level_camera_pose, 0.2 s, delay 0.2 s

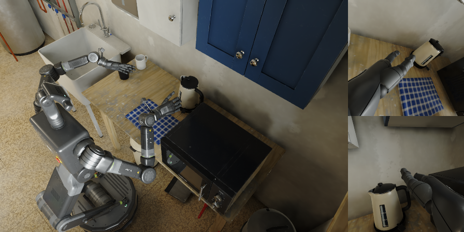R -21 1157 989, 21 55 81, 90 -44 6, 0, tips 64 96 80, 23 81 105, 5 84 111, -13 78 106, -32 68 91. L -336 1168 1223, 54 41 -74, -71 -26 -66, 49, tips 69 -88 87, 34 -146 93, 6 -157 98, -23 -148 93, -49 -124 82. Camera 2261, 0 80 61, 100 0 0
R495789497521555581590456506000t500500500i500500500m500500500r500500500l500500500 L416792556554541426429474434049t500500500i500500500m500500500r500500500l500500500

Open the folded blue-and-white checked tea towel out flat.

R491803488522572565583451526000i500501500 L416792556554541426429474434048t499500500i500501501l500499500
